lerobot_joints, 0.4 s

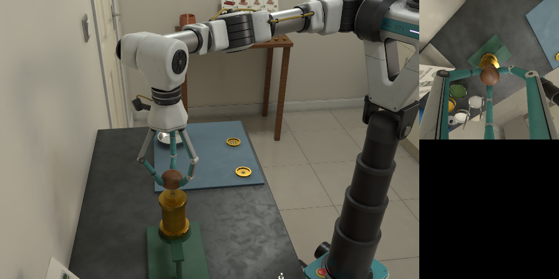R joints 86 15 -70 40 -107 99 30, 716 -107 264, 0 0 -100, -99 13 0, 39, tips 0 -25 197, 23 14 198, -22 13 198. Torso joints 494. Base. Camera 1084 532 831, -51 -68 -53, -80 60 0
{"j1.pos": 86.4, "j2.pos": 15.0, "j3.pos": -69.8, "j4.pos": 39.8, "j5.pos": -107.5, "j6.pos": 99.3, "j7.pos": 30.3, "grip.pos": 22, "thumb_x.pos": 0.0, "thumb_y.pos": -25.3, "thumb_z.pos": 197.1, "index_x.pos": 23.3, "index_y.pos": 13.9, "index_z.pos": 198.3, "middle_x.pos": -21.8, "middle_y.pos": 13.4, "middle_z.pos": 198.3, "t1.pos": 493.8, "forward.pos": 0.0, "left.pos": 0.0, "turn_left.pos": 0.0}

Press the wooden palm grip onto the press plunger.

{"j1.pos": 86.1, "j2.pos": 15.1, "j3.pos": -69.9, "j4.pos": 40.0, "j5.pos": -107.6, "j6.pos": 99.0, "j7.pos": 30.4, "grip.pos": 21, "thumb_x.pos": 0.0, "thumb_y.pos": -26.5, "thumb_z.pos": 197.2, "index_x.pos": 24.6, "index_y.pos": 14.2, "index_z.pos": 198.6, "middle_x.pos": -22.5, "middle_y.pos": 13.7, "middle_z.pos": 199.0, "t1.pos": 493.9, "forward.pos": -0.3, "left.pos": 0.0, "turn_left.pos": 0.0}
